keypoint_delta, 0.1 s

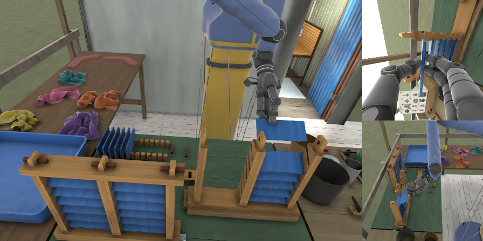R 334 444 626, 1 57 -82, 2 82 57, 2, tips 0 -12 176, 15 13 177, -15 13 178. Base. Camera 1613, 2 59 81, 100 -4 0

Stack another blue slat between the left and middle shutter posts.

R499500498503505503503497498t500518491i500484493m500483493
